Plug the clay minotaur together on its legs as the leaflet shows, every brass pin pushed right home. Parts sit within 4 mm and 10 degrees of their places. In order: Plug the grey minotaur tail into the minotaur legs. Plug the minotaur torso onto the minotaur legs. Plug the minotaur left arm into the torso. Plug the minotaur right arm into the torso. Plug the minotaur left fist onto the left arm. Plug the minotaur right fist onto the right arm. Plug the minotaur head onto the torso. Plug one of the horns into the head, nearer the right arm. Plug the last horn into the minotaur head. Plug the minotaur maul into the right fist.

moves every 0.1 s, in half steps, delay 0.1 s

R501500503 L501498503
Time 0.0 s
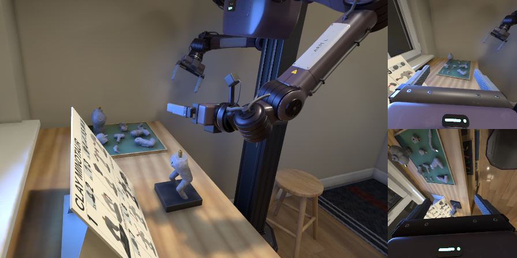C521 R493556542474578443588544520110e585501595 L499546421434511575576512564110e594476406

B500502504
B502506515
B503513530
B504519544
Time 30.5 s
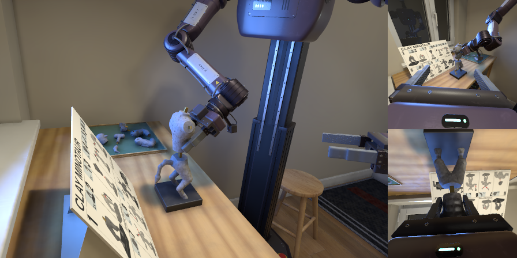C521 R495573414434565462549500413050e487511497 L572546374407511535536512592110e663476406

R500504504
R500502504
hold
hold
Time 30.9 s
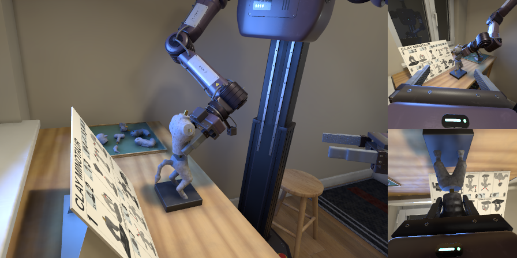C521 R495574414434565462550499413050e488512498 L572546374407511535536512592110e663476406

hold
hold
R500504504
R502510503
R502512503
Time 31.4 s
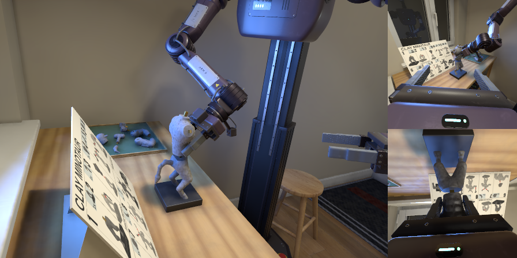C521 R495575414434565462550500413050e489513499 L572546374407511535536512592110e663476406

R501512502
R501508502499500498500
R500504504
R500500504500500500500
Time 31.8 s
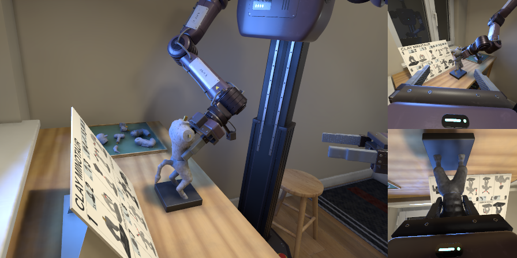C521 R495578414434565462550499413050e491515500 L572546374407511535536512592110e663476406

hold
hold
L499498503
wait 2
R499502503499500498513 L499498503528496489500
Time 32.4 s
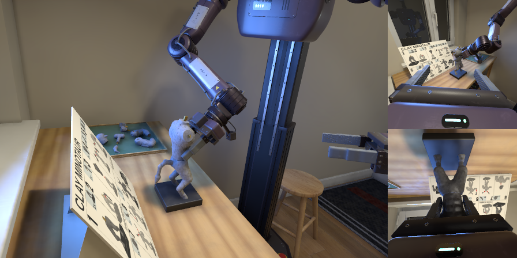C521 R495578414434565462550500413050e491515500 L572546374407511535536512592110e663476406

L499498503559492479500
R499502503500500500500 L500498504576492472500
L499498503585490467500
L498498501589488467500
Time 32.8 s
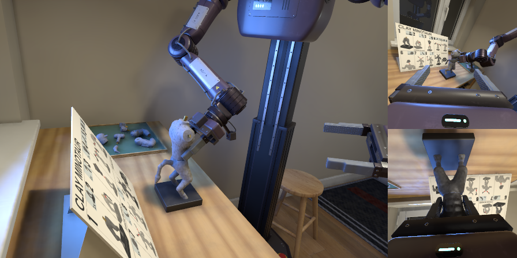C521 R495578414434565462549500413056e491515500 L572546374407511535529463588110e663477406

L500498504589490467500
L501498506589490467500
R503496505 L500496504589488467500
R512488509 L500498504589490467500
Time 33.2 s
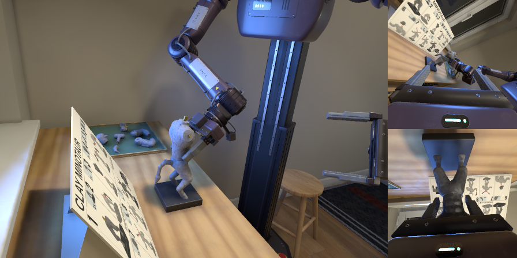C521 R495579414434565462549500413063e491515500 L572546374407511535506410543110e664479408

R523478517 L499498503589490467500
R531472531502498499500e472468470 L499498503588490465500
R534476552503494498540e456454470 L500498504588490465500
R529492580507488496540e444456494 L500496504587490468500
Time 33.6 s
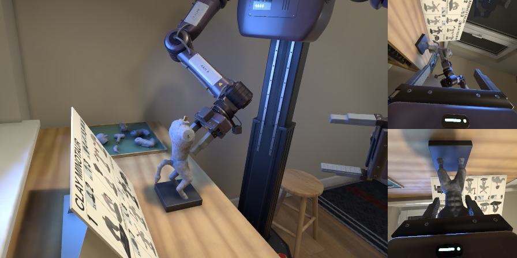C521 R501574418435566461551500414063e487511496 L572546373407511535479405475110e663481409

R520508601512482493540e441468526 L498498505587490468500
R505518607512480493540e443480554 L498496505588490465500
R490524606511478491540e450490583 L498496505588488465500
R474526601511478491534e457502624 L500498504587488468500
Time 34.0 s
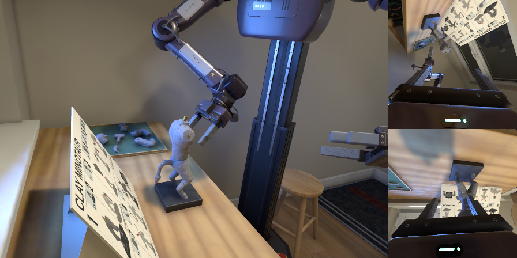C521 R503576439444572458563504422081e474502499 L572546373407511535464451421110e662485410

R462526597511478491500 L500498504587490468500
R450526592508476493500 L499496503579492470500
R444528588508476493500 L498498508566492475470
R441526583508476493500 L486506517541494487500
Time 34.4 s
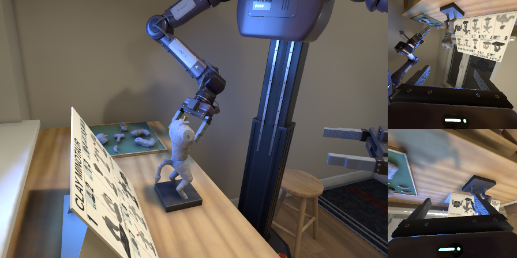C521 R496582457455577456574505433107e465499530 L572546374407511535466510407110e659490410

R437526581508476493500 L475516532516496496460
R436526579507476492500 L457524551506492499460
R434526580507476492500 L445534565507490501460
R433526581507476492500 L440538572509488500461
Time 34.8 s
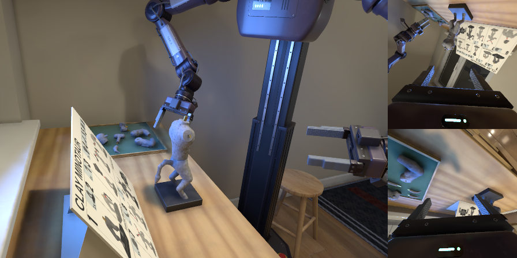C521 R480589477469583453587505450107e460482552 L565550382406510532473532409083e659497417

R434526578505476493500 L436538574508488498500
R435526573503476494500 L435538577510488497500
R440528565503476494500 L436536574510488497500
R449530549503482496500 L436534574511488496500
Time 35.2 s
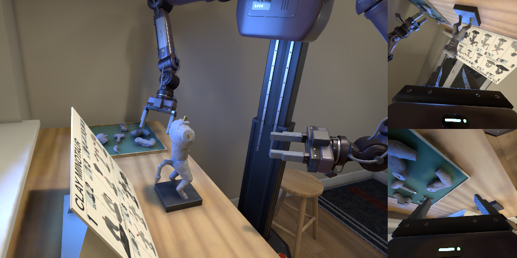C521 R467594492481585452594502465107e461470562 L552558397404509525480538410051e658508431

R462532530501490497500 L438530573510488494500
R481528511 L447524566509490495500e476530559
R495520496 L458518553509492495500
R501510493501500502500 L470512537
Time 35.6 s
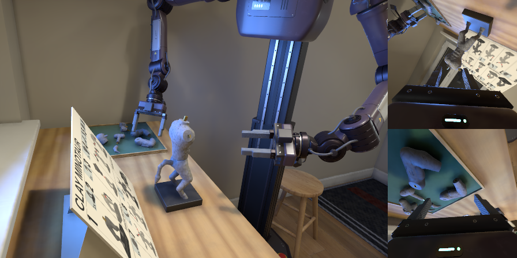C521 R458601499487586451597499474107e461471562 L536565414402511517490547412051e653516445

L485506522503498498500
L494502510502498499500
R503498501
hold
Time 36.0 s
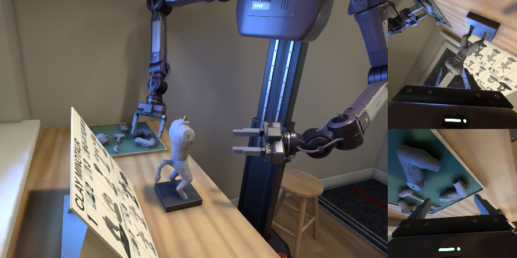C521 R458602499487586451597500474107e461472561 L533567418402512515493549413051e651518450

hold
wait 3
R503498498 L505498502
hold
R503498498
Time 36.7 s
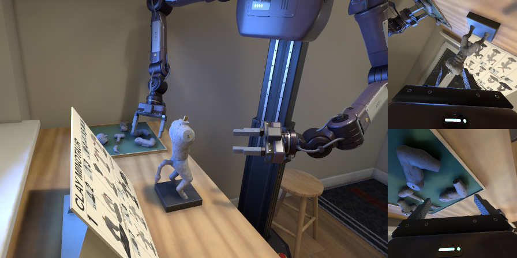C521 R458602499487586451597500474107e461472561 L533567418402512515493549413051e651518450

hold
hold
R502510492
R502520483
R501524481
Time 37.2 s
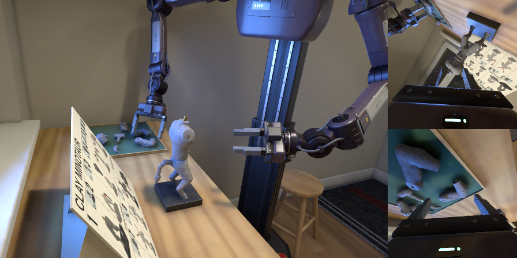C521 R458603498487586451597500474107e461473560 L533567418402512515493549413051e651518450

R498524485
R500520488
R501514490e496512480
R500506496e495504487
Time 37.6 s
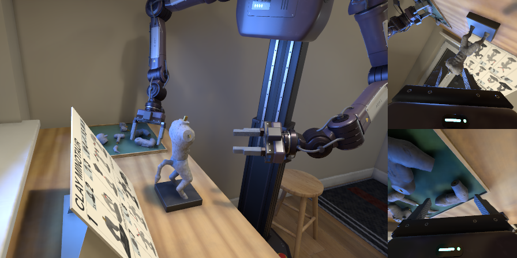C521 R457608494487586451597500474107e460479556 L533567418402512515493549413051e651518450

hold
hold
R503498501500500500460
R503500501500500500460
R503500501500500500460
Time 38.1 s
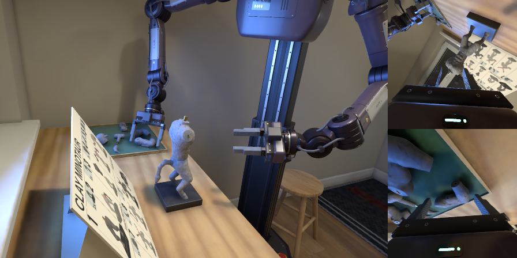C521 R457610493487586451597500474107e460479554 L533567418402512515493549413051e651518450

R503498501
R503498501500500500460
R503498501500500500460
R503498501500500500490
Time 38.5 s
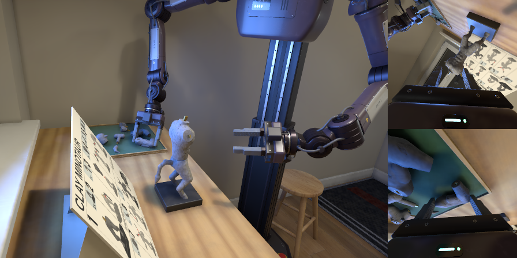C521 R457610493487586451597500474085e460479554 L533567418402512515493549413051e651518450

R503498501501500502490
R503496501501500502490
R503484501
R500470500
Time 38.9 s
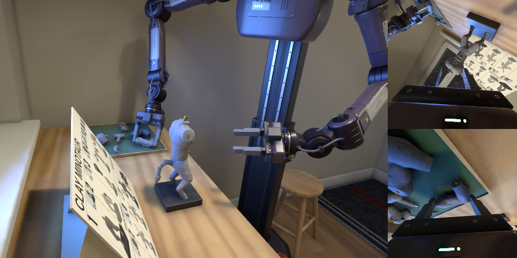C521 R457610493487587452597500474084e460479554 L533567418402512515493549413051e651518450

R502458499
R503454501
R503462501
R502476499
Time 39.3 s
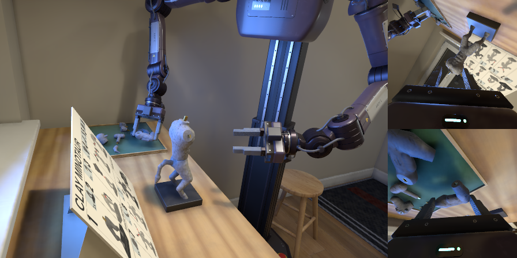C521 R457603493487587452597500474084e460473559 L533567418402512515493549413051e651518450

R501488497
hold
R503498501
hold
